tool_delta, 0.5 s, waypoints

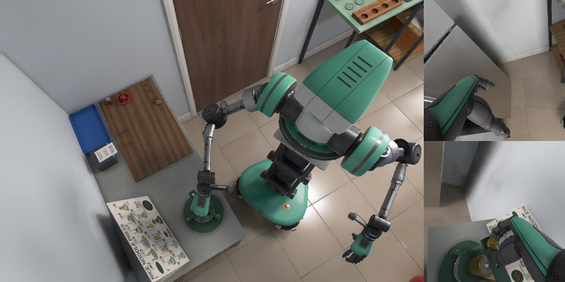R -100 1330 214, 0 100 1, -29 1 -96, 20, tips 15 30 123, 23 65 125, 6 65 125, -10 40 58, -21 40 53. L 572 1488 71, 0 100 1, 49 -1 87, 96, tips 15 12 123, 21 -101 126, 4 -106 126, -13 -107 122, -28 -104 102. Base. Camera 1609, -5 92 39, 100 5 0

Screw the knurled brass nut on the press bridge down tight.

R500501500500500612485t500510498i500496499m500494498r500501498l500501498 L500500500t500500500i500496499m500500500l500500500 B500500500
